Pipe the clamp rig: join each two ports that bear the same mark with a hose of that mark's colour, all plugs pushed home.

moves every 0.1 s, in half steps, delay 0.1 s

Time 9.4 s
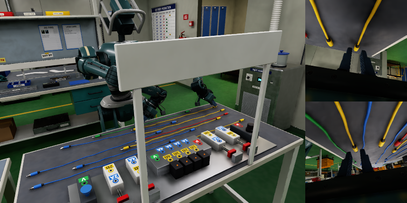C522 R471630484438572469545501411021e458552456 L600629546562572531456500590021e580555595

R496522499 L505520503
R498518499 L502518501
R500512500 L500514500
hold
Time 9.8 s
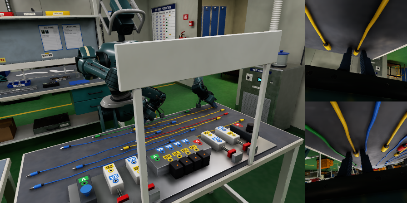C522 R471632483438572469545501411021e458554457 L601631547563571531456500590021e579557595

R500508500500500500479 L500512500500500502479
hold
hold
hold
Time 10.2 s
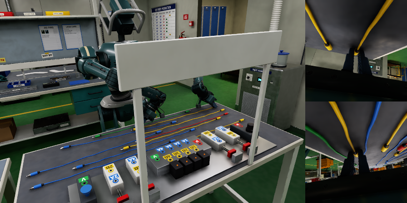C522 R471632484438572469545501411010e458554457 L601631546564571530456501590010e579557594

hold
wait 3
R501496498499502496500 L497502503499498504500
R501482498499504494500 L497486503497496505500
R501458498499506490500e485462483 L496462499493494506500
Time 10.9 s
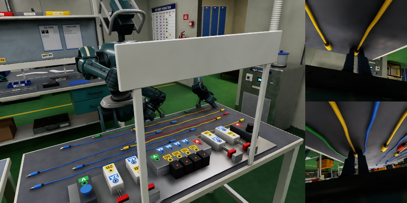C522 R471630483439573470543499410009e457553456 L600629546561573530454501589010e580556595

R503438495499508486500e480444478 L496438491487492507500
R506430482495514479500 L494428475480486511500
R506428467492522469500 L492426459473480515500
R506428451490528459500 L490426443464476519500
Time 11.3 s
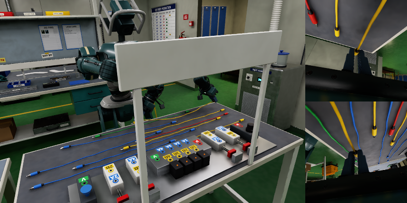C522 R472617480448581472533490406009e450540450 L599616542553581525446509584010e580544597

R508428442490532453500 L487428433458472523500
R511428437490532451500 L488430427456472523500
R512430435488532452500 L487432425456472523500
R516436432488532452500 L490438420456470523500
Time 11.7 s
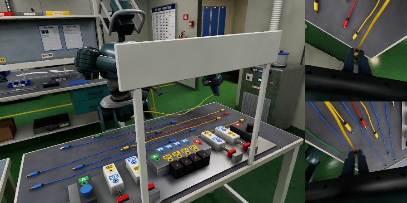C522 R475599465477594474500474404009e429527442 L596599525532595503426523563010e579540598

R521442427488532452500 L492442411456470523500
R528450421490532451500e415480490 L494452404456472523500
R532458416490532451500e426490494 L497458400454472524500e513552460
R534460413488532452500e435498496 L498460395454470522500e513550453
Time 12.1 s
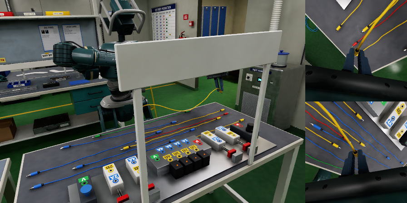C522 R480589448504595469467472410009e410523439 L595588504517596477410525537010e582551591

R536460413488534452500 L500460393456470521500
R540462412490532453500 L502464392460472520500
R544468411491530457500 L503470390464474521500
R551480409495528464500e499516496 L504480384470476520500
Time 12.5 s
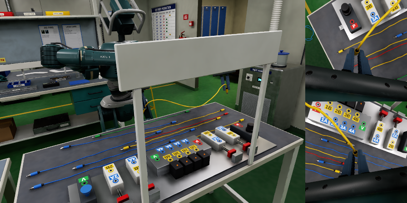C522 R488582431524588460442480421009e401525439 L595581484510589456403518514010e583563577

R561490406498526469500e519516495 L504490377477476516500
R567496405501526473500e536520495 L506496375481476515500
R570500408502524475500e550522496 L506500375483478515500
R573512420504520483500 L499512381489482513500
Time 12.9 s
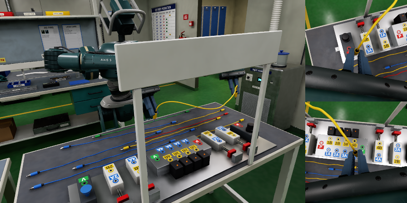C522 R503581408534582454424495436009e408529438 L596580455506583444400504494010e581570553

R577526435505516488500 L491528391496486509500
R573552461504508493500 L480552414497490505500
R563570486499502494500 L473570443496496501500
R544582510490500492500 L471584474487500497500
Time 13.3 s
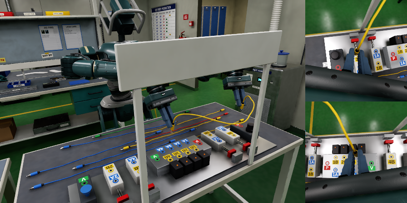C522 R515590401535582454420501440009e423537438 L592589439506582443401500488010e575574538

R524584523483500490500e515542500 L472586495481500497500
R510576524483500488500e500536498 L479578505479500497500
R505562519484500487500 L485562508481500499500
R501544512489500490500 L491544506485500500500
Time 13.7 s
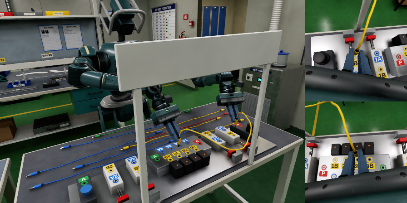C522 R519606405541572445419500441009e424546438 L587605438508573432401500488010e573585548

R502528508495498495500 L495530505491500498500
R500512502498498499500 L499514502496500499500
hold
hold
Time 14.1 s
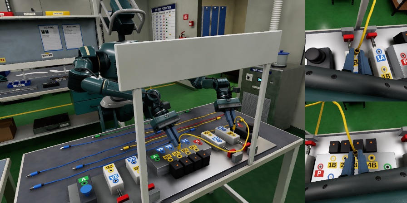C522 R519610406543570443420500440009e424549438 L587609439508570429401500488010e572587551

hold
R500500500
hold
R500504500 L502502500
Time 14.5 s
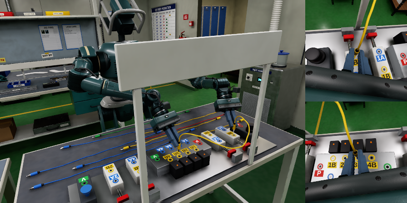C522 R519610406543570443420500440009e424549438 L587609439508570429401500488010e572587551

R502510501 L506506500
R502518501 L508512500
R502524501 L504520501
R500526500 L500524500
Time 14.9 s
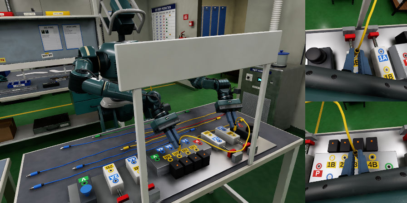C522 R519613406543570443420500440009e424551439 L588612439508570429401500488010e571588551

R500526500 L500524500
R500518500 L500518500
R500510502 L498510500
R500506500500502500500
